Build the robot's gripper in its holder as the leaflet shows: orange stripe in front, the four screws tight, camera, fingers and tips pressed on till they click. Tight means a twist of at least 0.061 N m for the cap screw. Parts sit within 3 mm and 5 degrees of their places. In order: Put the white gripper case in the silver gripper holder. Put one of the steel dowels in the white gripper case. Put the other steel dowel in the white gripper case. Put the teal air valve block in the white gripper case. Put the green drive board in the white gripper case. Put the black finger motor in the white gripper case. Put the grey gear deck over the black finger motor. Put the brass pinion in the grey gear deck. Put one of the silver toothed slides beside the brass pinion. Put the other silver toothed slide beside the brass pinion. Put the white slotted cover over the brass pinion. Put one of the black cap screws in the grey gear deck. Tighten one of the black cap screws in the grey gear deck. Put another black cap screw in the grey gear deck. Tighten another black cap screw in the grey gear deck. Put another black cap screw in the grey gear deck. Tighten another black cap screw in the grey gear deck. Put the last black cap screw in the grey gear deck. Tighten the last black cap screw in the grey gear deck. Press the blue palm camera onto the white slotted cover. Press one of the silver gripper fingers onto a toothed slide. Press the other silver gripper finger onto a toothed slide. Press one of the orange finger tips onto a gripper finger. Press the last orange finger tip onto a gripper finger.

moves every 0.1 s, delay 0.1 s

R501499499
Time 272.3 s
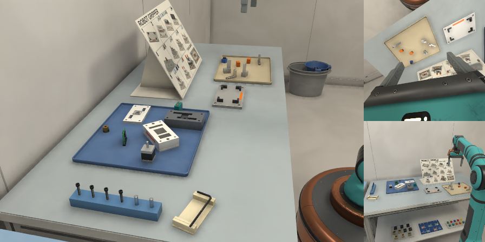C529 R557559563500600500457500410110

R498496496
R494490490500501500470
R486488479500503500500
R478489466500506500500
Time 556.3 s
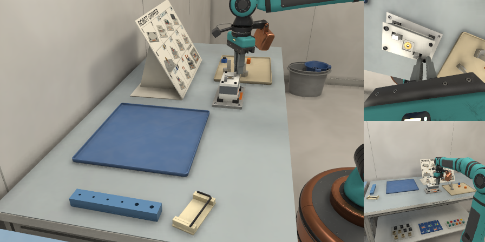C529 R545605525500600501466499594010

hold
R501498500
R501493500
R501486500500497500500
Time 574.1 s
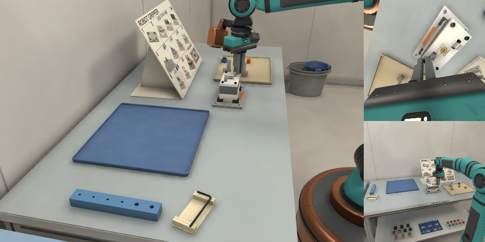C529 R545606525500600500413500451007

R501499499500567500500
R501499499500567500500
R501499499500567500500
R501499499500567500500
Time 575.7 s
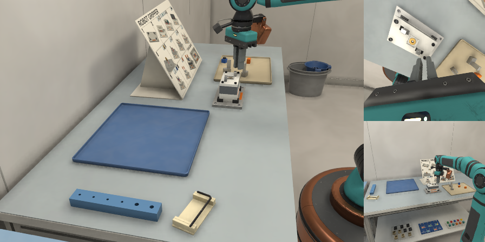C529 R545601525500600500440500580012

R501499500500433501500
R501499500501434501500
R501499500501434500500
R501499500501433500500
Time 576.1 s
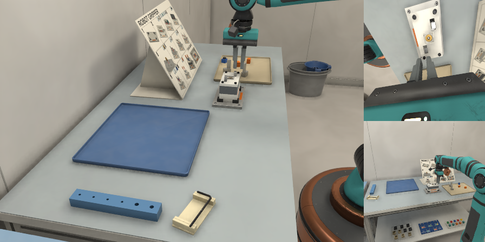C529 R545601525500600500401500511012

R501499500500433500500
R501499500500433501500
R502499499500434501500
R502499499500433501500
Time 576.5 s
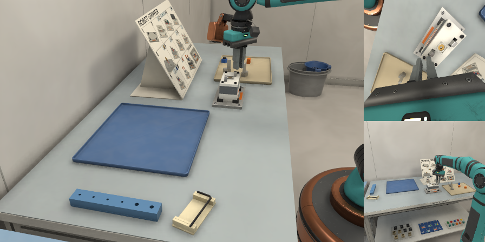C529 R545601525500600500424500435012

R501499500500433500500
R501499500500433500500
R501499500500434500500
R501498500500434500500
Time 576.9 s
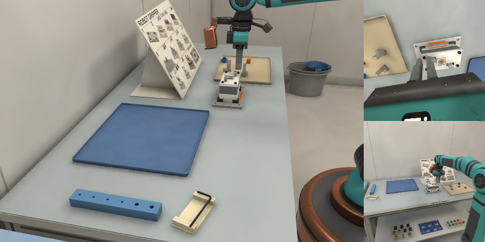C529 R545601525500600500485500401012

R501498500500433500500
R501499500500433500500
R501499500500433500500
R501499500500434500500
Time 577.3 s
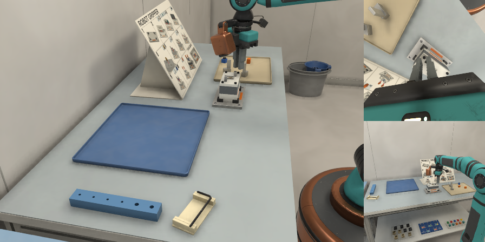C529 R545601525500600500569500428012

R501499500500433500500
R501499500500435500500
R501503500500451500500
R501508500
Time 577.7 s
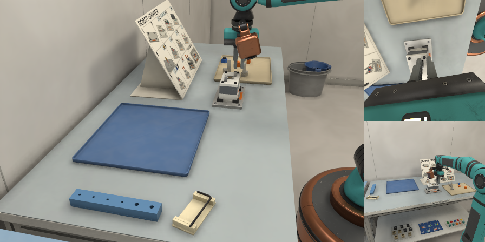C529 R545601525499600500600501500012

R501512500
R501512500500499500500
R501507500
R501503500500500500488
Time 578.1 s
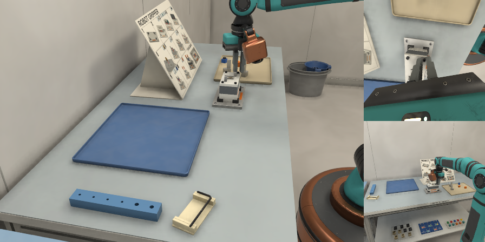C529 R545605525499600500599501514012

hold
hold
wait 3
R501500500500523500500
R501500500500545500500
